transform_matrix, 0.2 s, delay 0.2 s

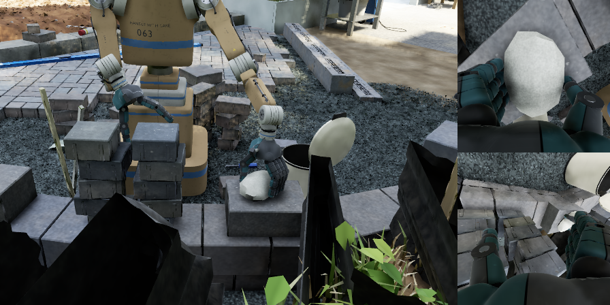R 570 7 558, 18 51 -84, -24 85 47, 156, tips 0 -96 181, 43 93 184, 14 93 184, -14 93 184, -43 93 184. L 694 448 397, 17 -8 -98, -58 -81 -3, 120, tips 0 73 181, 43 -72 184, 14 -72 184, -14 -72 184, -43 -72 184. Camera 1979 221 1218, -88 7 -47, 5 100 5
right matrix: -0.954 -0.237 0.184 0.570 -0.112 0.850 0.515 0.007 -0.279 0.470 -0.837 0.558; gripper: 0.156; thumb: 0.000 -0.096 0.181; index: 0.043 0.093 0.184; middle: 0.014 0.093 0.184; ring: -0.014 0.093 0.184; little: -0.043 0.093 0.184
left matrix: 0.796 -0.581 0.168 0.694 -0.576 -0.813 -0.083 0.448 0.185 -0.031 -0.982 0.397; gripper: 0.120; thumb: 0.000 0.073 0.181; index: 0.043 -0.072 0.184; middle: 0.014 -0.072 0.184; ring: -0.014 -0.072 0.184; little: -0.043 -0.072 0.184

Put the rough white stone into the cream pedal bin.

right matrix: -0.954 -0.238 0.184 0.570 -0.113 0.850 0.515 0.008 -0.279 0.470 -0.838 0.558
left matrix: 0.923 -0.353 0.153 0.684 -0.351 -0.935 -0.039 0.459 0.157 -0.017 -0.987 0.396; gripper: 0.104; thumb: 0.000 0.045 0.182; index: 0.043 -0.061 0.185; middle: 0.014 -0.059 0.185; ring: -0.014 -0.061 0.185; little: -0.043 -0.061 0.185
